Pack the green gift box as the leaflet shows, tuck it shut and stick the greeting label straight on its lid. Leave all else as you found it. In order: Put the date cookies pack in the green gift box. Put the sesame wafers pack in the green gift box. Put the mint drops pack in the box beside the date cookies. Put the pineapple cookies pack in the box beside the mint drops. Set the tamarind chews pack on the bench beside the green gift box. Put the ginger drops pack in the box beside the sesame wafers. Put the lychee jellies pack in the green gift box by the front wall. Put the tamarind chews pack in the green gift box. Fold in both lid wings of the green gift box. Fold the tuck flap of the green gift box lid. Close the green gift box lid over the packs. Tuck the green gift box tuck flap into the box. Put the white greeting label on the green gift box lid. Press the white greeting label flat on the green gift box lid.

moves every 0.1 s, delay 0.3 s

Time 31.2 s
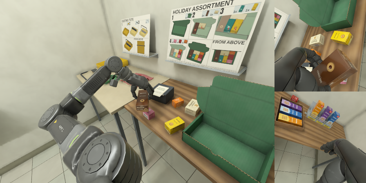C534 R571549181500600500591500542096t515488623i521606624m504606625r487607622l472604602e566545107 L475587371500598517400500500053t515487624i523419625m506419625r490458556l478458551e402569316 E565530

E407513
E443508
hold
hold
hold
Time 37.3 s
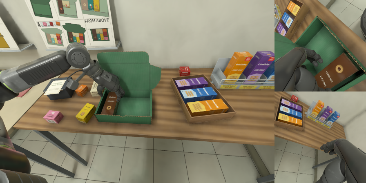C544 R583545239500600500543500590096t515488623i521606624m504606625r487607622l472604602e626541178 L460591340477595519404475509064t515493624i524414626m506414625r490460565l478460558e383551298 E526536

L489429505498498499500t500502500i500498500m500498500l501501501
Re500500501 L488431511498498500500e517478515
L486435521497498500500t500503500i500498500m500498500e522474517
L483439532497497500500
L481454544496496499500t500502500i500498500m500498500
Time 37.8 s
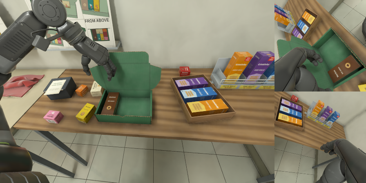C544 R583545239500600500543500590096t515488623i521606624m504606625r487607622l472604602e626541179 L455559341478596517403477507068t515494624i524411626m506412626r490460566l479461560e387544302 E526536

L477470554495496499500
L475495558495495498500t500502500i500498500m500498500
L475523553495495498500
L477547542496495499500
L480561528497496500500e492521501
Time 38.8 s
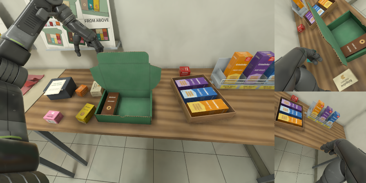C544 R583545239500600500543500590096t515488623i521606624m504606625r487607622l472604602e626541179 L437567375482598501402482498075t515498624i524408626m506408625r490460566l479461560e398544311 E526536

L494552497
L496533497500499500500
L498515498
L500503499
hold
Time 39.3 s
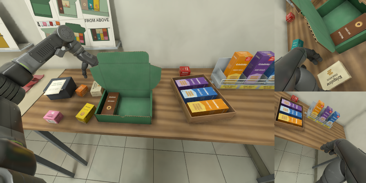C544 R583545239500600500543500590096t515488623i521606624m504606625r487607622l472604602e626541179 L433595374482598499402482496075t515498624i524408626m506408625r490460566l479461560e391553306 E526536

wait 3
L500498498
hold
hold
L500499499
hold
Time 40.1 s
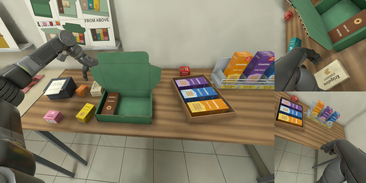C544 R583545239500600500543500590096t515488623i521606624m504606625r487607622l472604602e626541179 L433596374482598499402482496075t515498624i524408626m506408625r490460566l479461560e391554306 E526536

hold
L499512500
L498525500
L498532499
L499528499e498504498
L500517499
L500506500501500499500
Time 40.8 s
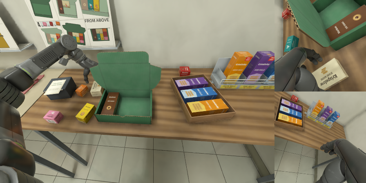C544 R583545239500600500543500590096t515488623i521606624m504606625r487607622l472604602e626541179 L432604374482598499402482496075t515498624i524408626m506408625r490460566l479461560e390556305 E526536

hold
Lt500498500i500501500m500503500
Lt500492500i500507500m500508500
Lt500488500i500510500m500512500
Lt500489500i500510500m500511500
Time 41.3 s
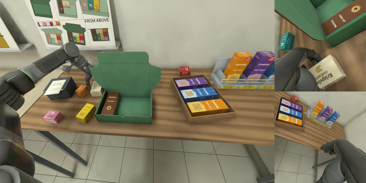C544 R583545239500600500543500590096t515488623i521606624m504606625r487607622l472604602e626541179 L432609374483599499402483496074t515498624i524408626m506409625r490460566l479461560e390556305 E526536

Lt500497500i500503500m501500500
Lt500501500m500501500
Lt500495499i500502499m500503499l500500499
Lt501489499i499505499m500507498r500500497l500500497
L501497499t501485499i499506500m500508499l501500497
L501489499i499506500m500507499r500500497
L501478499t500485499i500508500m500509499r500500497l501499497
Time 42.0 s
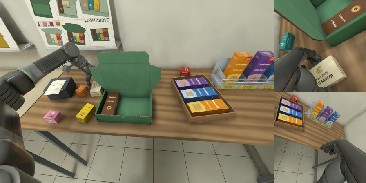C544 R583545239500600500543500590096t515488623i521606624m504606625r487607622l472604602e626541179 L432609374483599499402483496056t515489624i524418625m506418625r490460565l479461559e390556305 E526536

L500466500
L500461499r500500497l500500498
L501471499r500500497l500500498
hold
L500497499
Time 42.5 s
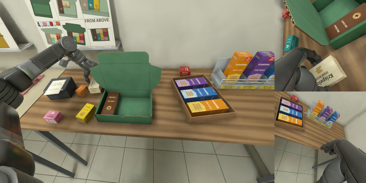C544 R583545239500600500543500590096t515488623i521606624m504606625r487607622l472604602e626541179 L432598374483599500402483496054t515488625i524419626m506419626r490460560l479460555e390554305 E526536

Lt501485498i499507499r500499498l500499498
hold
L493494501500502501500
L479486503500505501500r499499499l500499499
L466477499501512502500
L456472489502520504500
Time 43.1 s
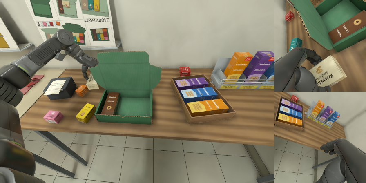C544 R583545239500600500543500590096t515488623i521606624m504606625r487607622l472604602e626541179 L432595374483599499402483496054t515488624i524419625m506419626r490459557l479459551e390553306 E526536

L459474473503527506500r500498499
L471481456503531507500
L489490446504533507500
L503497443504534507500
L517501446505535507500
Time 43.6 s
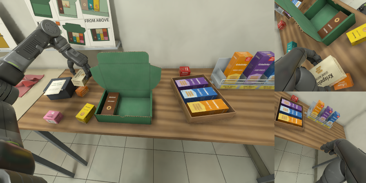C544 R583545239500600500543500590096t515488623i521606624m504606625r487607622l472604602e626541179 L415585368478597508406477524054t515488624i524419625m506419626r490457556l478458551e386551301 E526536

L531502453505536507500
L543501461506534507500
L552500467505532506500
L559498474505530505500e515495522
L563498481505528504500e523492530
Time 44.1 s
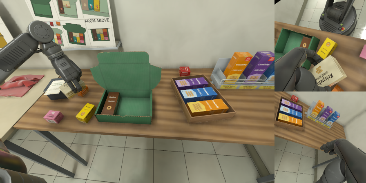C544 R583545239500600500543500590096t515488623i521606624m504606625r487607622l472604602e626541179 L421584345478593531437462568054t515488624i524419625m506419626r490457556l478458551e378552291 E526536

L565499488505526503500
L565502495505524503500
L565506502505523502500
L564509509505522501500
L557511513504519501500
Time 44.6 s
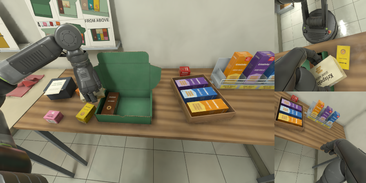C544 R583545239500600500543500590096t515488623i521606624m504606625r487607622l472604602e626541179 L450583336489587548478451584054t515488624i524419625m506419626r490457556l478458551e390549305 E526536

L546511513504515500500e536500522
L529508510503509500500e524498513
L512503505
L502500501
L499499499500501499500
